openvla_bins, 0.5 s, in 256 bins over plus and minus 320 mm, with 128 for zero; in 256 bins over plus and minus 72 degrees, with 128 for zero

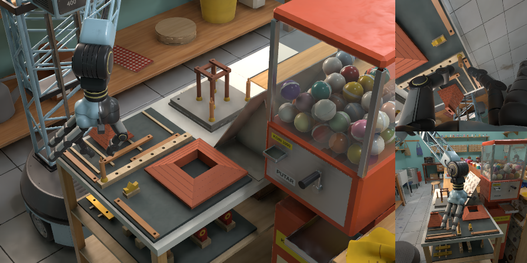R -261 49 1663, -4 79 61, -98 8 -17, 28, tips 0 -27 175, 30 125 157, 0 25 178, -30 125 157. Camera 2041, -2 -79 -62

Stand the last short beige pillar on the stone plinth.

128 141 138 128 127 127 21 128 131 127 128 126 130 128 123 126 128 127 129
